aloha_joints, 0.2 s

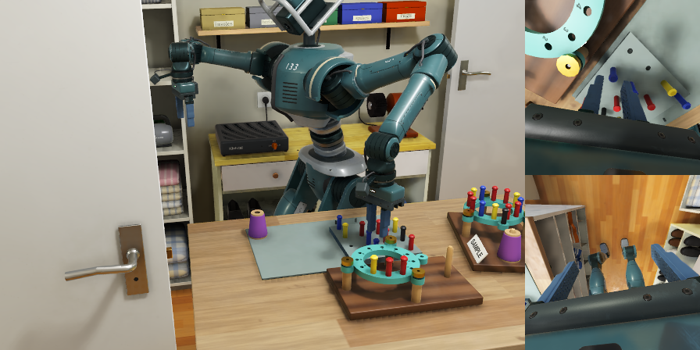R joints 102 27 -87 98 -78 97 -107, 437 -73 240, 0 0 -100, 0 -100 0, 110. L joints 43 125 -82 108 -72 53 -7, 161 598 87, 0 0 -100, 24 -97 0, 28. Torso joints 413. Base. Camera 859 1546 673, -36 -86 -36, -92 40 -3
[0.752, 2.190, -1.427, 1.893, -1.259, 0.929, -0.126, 0.25, 1.782, 0.467, -1.519, 1.716, -1.361, 1.687, -1.875, 1.00, 0.413, 0.000, 0.000, 0.000]

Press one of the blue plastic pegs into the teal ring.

[0.751, 2.187, -1.427, 1.892, -1.261, 0.926, -0.124, 0.25, 1.782, 0.467, -1.519, 1.716, -1.361, 1.687, -1.875, 1.00, 0.413, 0.000, 0.000, 0.000]
